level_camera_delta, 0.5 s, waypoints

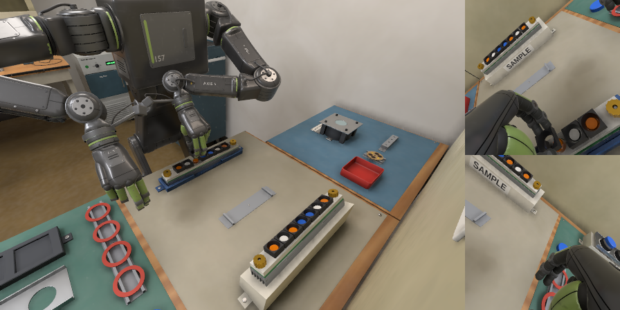R -229 407 361, 1 100 1, 65 0 -76, 41, tips 15 19 124, 23 74 126, 7 74 126, -10 40 66, -22 39 59. L -121 433 582, 0 100 -1, -65 0 76, 24, tips 14 -27 124, 23 -66 125, 6 -66 126, -10 -43 56, -22 -41 51. Base. Camera 520, 1 61 79, 100 -1 0

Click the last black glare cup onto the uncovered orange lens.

R501500500500500500501t500500500i500501500r500500500l501500499 L498513501500500500485t503470488i498516495m499516494r500501500l501501500 B499499500
